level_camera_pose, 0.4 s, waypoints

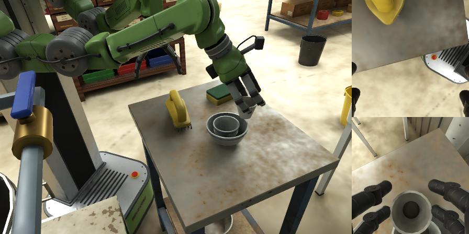R 167 358 534, 54 84 -5, -10 0 -100, 43, tips 18 -30 147, 18 30 147, -18 33 147, -18 -33 147. L -91 390 784, -1 100 -7, -99 -2 -11, 126, tips 18 74 147, 18 -74 147, -18 -74 147, -18 74 147. Camera 1284, -5 60 80, 100 8 0
R542590383554584495490500400043t500500500i500500500m500500500r500500500 L477597446499600493401498489126t500500500i500500500m500500500r500500500

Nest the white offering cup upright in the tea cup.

R535590381553585494489500401044m500490498r500509498
